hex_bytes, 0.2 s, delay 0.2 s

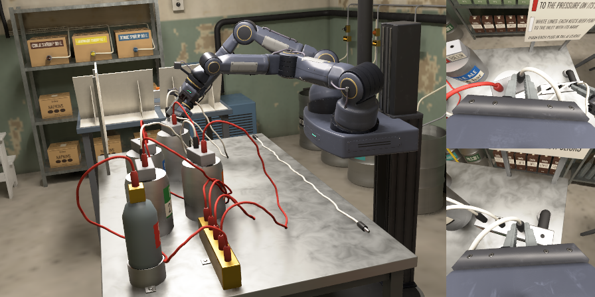R -271 547 1957, -58 71 -40, -57 0 82, 15. L -219 403 1721, -71 70 -6, -8 0 100, 15. Base. Camera 1447, -2 31 95, 100 7 0

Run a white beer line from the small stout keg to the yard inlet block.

7D880081D7F17FE813FF07E57FA824800800800FEF800800800
